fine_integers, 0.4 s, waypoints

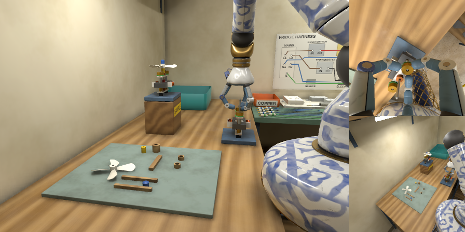R 336 -340 97, 0 0 -100, -98 -18 0, 29, tips 0 -22 132, 21 7 132, -18 15 133. Base. Camera 211 558 290, 37 -90 -24, -92 -38 -1
33644,-33958,9654,24161,-20079,71,2894,0,-2164,13172,2134,703,13233,-1790,1493,13271,0,0,0

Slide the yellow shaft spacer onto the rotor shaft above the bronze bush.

33694,-33796,13892,24164,-20072,70,2980,0,-2296,13270,1956,1090,13237,-1882,1231,13271,0,0,-1
